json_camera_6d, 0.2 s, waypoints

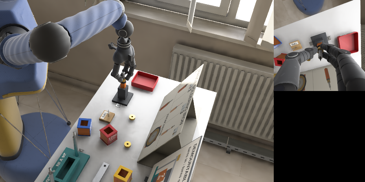R -66 -67 1577, -5 73 68, 67 -48 57, 8, tips 0 -16 176, 15 11 178, -15 16 178. Camera 1182, 5 -73 -69
{"arm": {"position": [-0.066, -0.067, 1.577], "rotation": [-0.744, -0.485, 0.460, 0.666, -0.483, 0.568], "gripper": 0.008, "thumb": [0.000, -0.016, 0.176], "index": [0.015, 0.011, 0.178], "middle": [-0.015, 0.016, 0.178]}}

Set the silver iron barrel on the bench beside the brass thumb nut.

{"arm": {"position": [-0.064, -0.066, 1.575], "rotation": [-0.951, -0.246, 0.190, 0.306, -0.639, 0.706], "gripper": 0.000, "thumb": [0.000, -0.004, 0.170], "index": [0.015, 0.000, 0.173], "middle": [-0.015, 0.006, 0.174]}}
